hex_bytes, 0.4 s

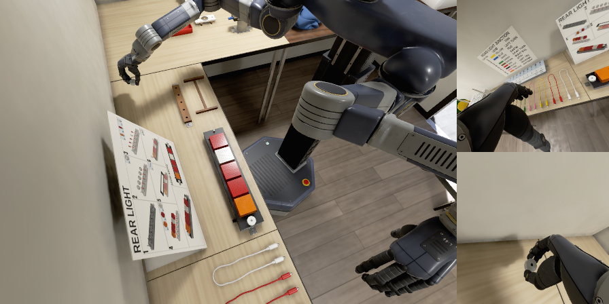R -372 703 728, -4 99 -9, -94 -1 34, 20, tips 16 28 124, 24 63 125, 6 64 125, -10 41 58, -21 41 53. L 331 492 49, 0 100 0, 79 0 61, 96, tips 15 12 123, 21 -106 124, 4 -106 125, -13 -107 122, -28 -104 102. Base. Camera 792, 4 87 49, 100 -4 0

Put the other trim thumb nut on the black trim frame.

90837D80A84A7FB592F158008008008008008008008008007FA80A7F28008008007FC7FF802800800800000800800800800800800800800800800800800800800800800800800
